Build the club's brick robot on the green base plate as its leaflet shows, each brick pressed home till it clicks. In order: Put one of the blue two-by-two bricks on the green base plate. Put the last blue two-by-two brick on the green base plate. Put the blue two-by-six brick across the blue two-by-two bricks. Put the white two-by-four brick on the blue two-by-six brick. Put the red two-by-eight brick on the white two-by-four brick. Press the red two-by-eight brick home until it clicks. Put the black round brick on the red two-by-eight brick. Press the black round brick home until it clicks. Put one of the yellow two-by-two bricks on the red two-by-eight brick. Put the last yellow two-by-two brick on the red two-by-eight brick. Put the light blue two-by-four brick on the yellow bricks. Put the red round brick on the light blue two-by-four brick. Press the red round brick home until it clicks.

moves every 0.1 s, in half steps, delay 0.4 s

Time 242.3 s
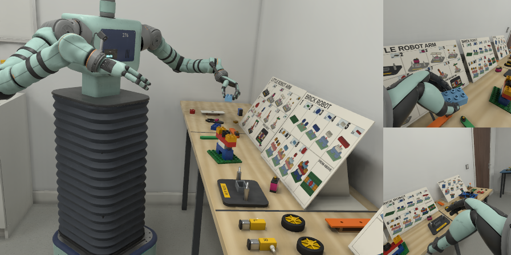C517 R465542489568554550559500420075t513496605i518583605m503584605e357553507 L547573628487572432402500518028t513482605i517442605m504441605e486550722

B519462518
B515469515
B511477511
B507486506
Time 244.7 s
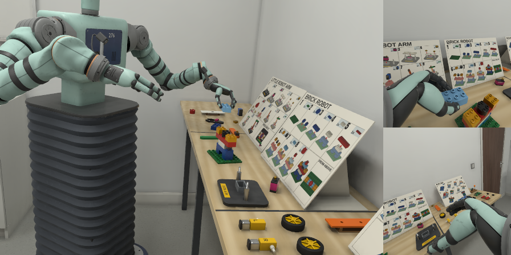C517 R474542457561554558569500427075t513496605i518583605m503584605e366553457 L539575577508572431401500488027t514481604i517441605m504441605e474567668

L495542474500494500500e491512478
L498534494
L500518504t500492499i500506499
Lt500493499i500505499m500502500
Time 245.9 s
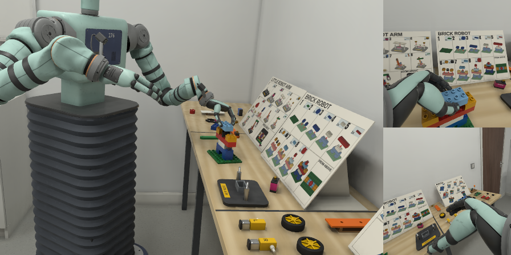C517 R474542457561554558569500427075t513496605i518583605m503584605e365553457 L538586555520572434404500471028t513482605i518442605m503441606e475580640

hold
L499496503
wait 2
L502502504497500499500
L504506505
L504506505
L502504504498500501500
L499504503
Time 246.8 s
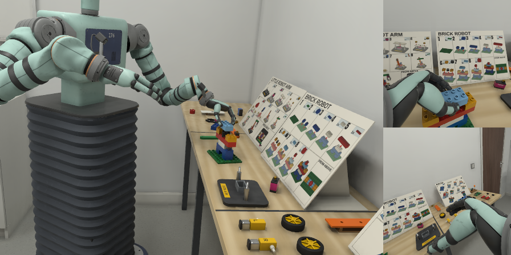C517 R474542457561554558569500427075t513496605i518583605m503584605e365553457 L538586555520572434404500471028t513482605i518442605m503441605e475580640

L498506501
L498504501
L499500503
hold
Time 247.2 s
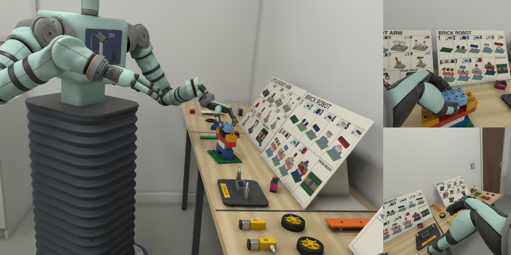C517 R474542457561554558569500427075t513496605i518583605m503584605e365553457 L539587555520571433404500471028t513482605i518442605m503441605e475580642

hold
Lt501492499i499506499
Lt501491498i499507498
Lt501490498
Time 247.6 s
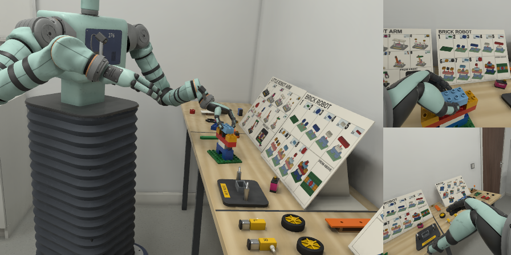C517 R474542457561554558569500427075t513496605i518583605m503584605e365553457 L538589555520571433404500471028t513482605i518442605m503441605e474580642

hold
Lt501486497i500510498m500504499
L499500503t503473491i500518494m500509497
Lt505460481i499527488m500514495
L501504502t505459479i499528487
L500506500t504459479i498529487m501514495
L500506500
L500510500t503461481i499528488
L500512500t503464483i499526489m500513495
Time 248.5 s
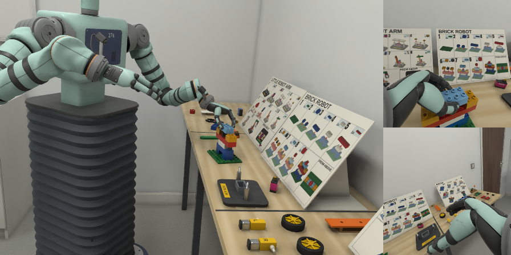C517 R474542457561554558569500427075t513496605i518583605m503584605e366553457 L538589555520571433404500471025t514480604i520443605m503442605e474580642

L500512500t502467486i499524491m500512496
Lt501469488i500523492m500511497
L502510499t501471489i500521492m500510497
Lt501472490
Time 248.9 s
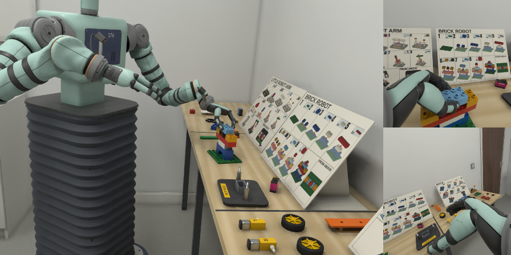C517 R474542457561554558569500427075t513496605i518583605m503584605e366553457 L538590555520571432404500471025t515480604i517442605m504442605e474580642

Lt500473490i498520493m499509497
hold
hold
L500506500t500485497i500510498m500505499
